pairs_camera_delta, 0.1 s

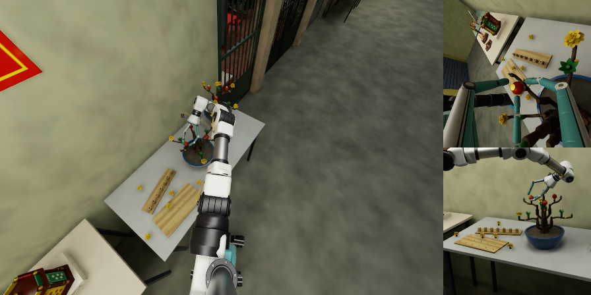R -248 -30 1113, -37 91 19, 33 -6 94, 43, tips 0 -28 199, 24 14 199, -24 14 199. Base. Head -83 58. Camera 1256, 0 -53 -85

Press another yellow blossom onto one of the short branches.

position x=-4 y=-12 z=-25 rotation rx=-0.9 ry=+5.0 rz=+0.8 grip=+6 thumb thumb_x=+0 thumb_y=-3 thumb_z=+0 index index_x=+3 index_y=+2 index_z=+0 middle middle_x=-2 middle_y=+1 middle_z=+0 | head pan=+0.1 tilt=+0.0
